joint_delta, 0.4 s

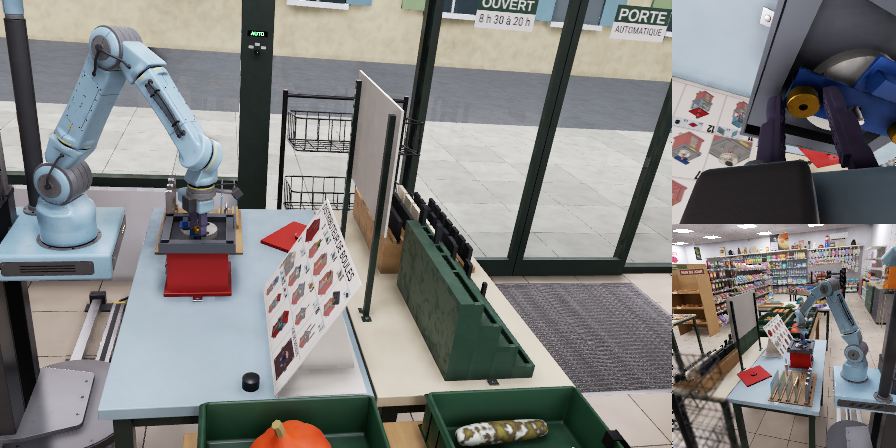R joints 22 22 -15 114 -6 52 92, 422 -250 983, 0 0 -100, -53 85 -1, 30. Torso joints 502. Base. Camera 433 -1578 1625, 22 88 -42, 98 -20 9

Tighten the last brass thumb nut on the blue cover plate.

R582493623503442495051500 B500500500
